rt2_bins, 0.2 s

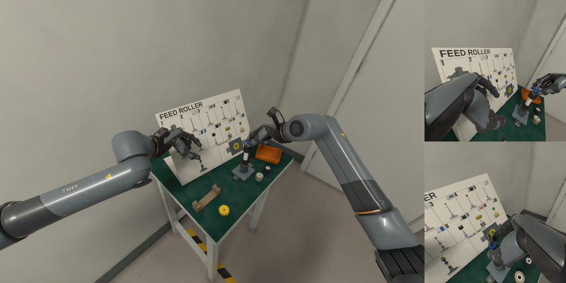R 640 -67 169, 0 67 -74, 97 -19 -18, 3, tips 17 33 124, 25 60 125, 6 44 67, -13 42 60. L 551 120 188, 16 -74 -66, -98 -21 0, 24, tips 16 -18 123, 26 -74 125, 6 -44 75, -13 -40 66. Base. Head 7 39. Camera 135 11 572, 77 10 -63, 13 -99 0

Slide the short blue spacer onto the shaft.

0 128 128 126 128 128 128 254 128 128 128 128 128 128 128 128 128 128 128 128 128 128 128 128 128 128 191 128 128 128 128 128 128 128 128 128 128 128 128 128 128 128 128 128
